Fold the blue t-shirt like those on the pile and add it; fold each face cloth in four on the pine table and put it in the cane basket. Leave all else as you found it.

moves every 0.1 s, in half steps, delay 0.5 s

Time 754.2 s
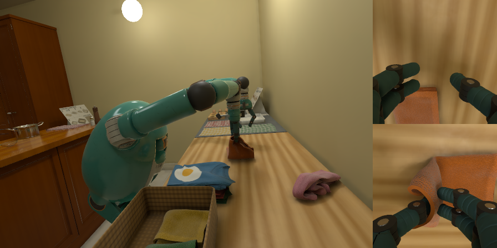C511 R549570479501600505515495599000t500493646i512511647m488509647e510511412 L576565532500600500597500477036t500527645i512474647m488474647e525506586

hold
hold
hold
hold
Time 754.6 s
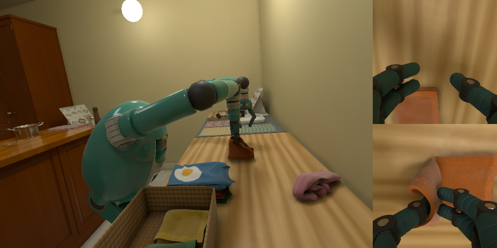C511 R549570478501600505515494599000t500493646i512511647m488509647e510511412 L576565531500600500597500477036t500527645i512474647m488474647e525506586

R501502512497500501500
R503504523
R504506530496500500500
R507508534493500501500
R506512536e510500551
R505518537496500500500
R505524537496500500500
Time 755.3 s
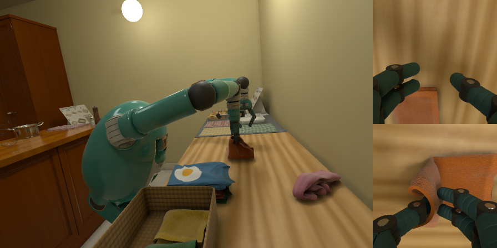C511 R549571482500600504515496599000t500493646i512511647m488509647e511511415 L576565531500600500597500477036t500527645i512474647m488474647e525506586

R504530535496500500500
R504534530496500500500
R505536528496500500500
R505534524
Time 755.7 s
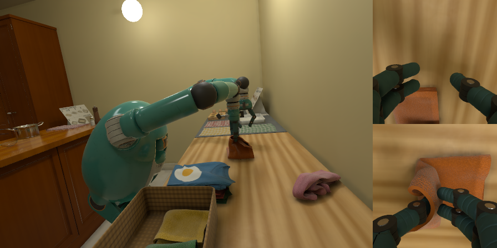C511 R550573488500600500515500599000t500493646i512511647m488509647e512512425 L576565531500600500597500477036t500527645i512474647m488474647e525506586

R502530521498500499500
R502526514498500499500
R501522512
R501514507
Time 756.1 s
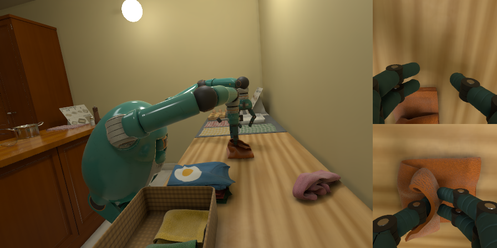C511 R551580495499600496515504599000t500493646i512511647m488509647e514516434 L576565531500600500597500477036t500527645i512474647m488474647e525506586

hold
hold
hold
hold
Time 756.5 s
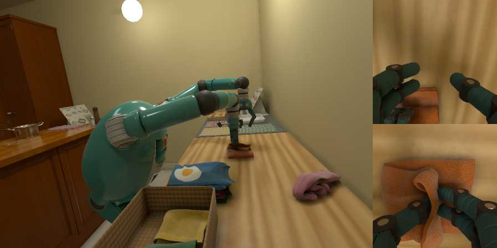C511 R552586499499600495515505599000t500493646i512511646m488509647e514520438 L576565531500600500597500477036t500527645i512474647m488474647e525506586

hold
hold
R501500503t500512493i500491496m500492496
R501500507t500496498i500503499m500504499
